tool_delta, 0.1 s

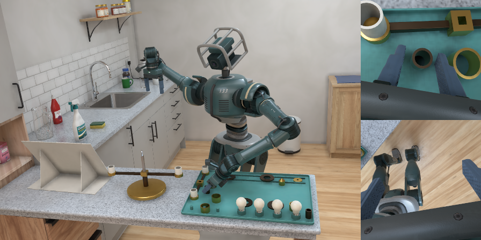R -186 483 2008, 0 100 0, -70 0 72, 110. L 54 892 1594, -54 76 36, 54 -1 84, 43. Base. Camera 920, -3 32 95, 100 9 0

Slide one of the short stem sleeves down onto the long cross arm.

R500500500 L499500502500500500500
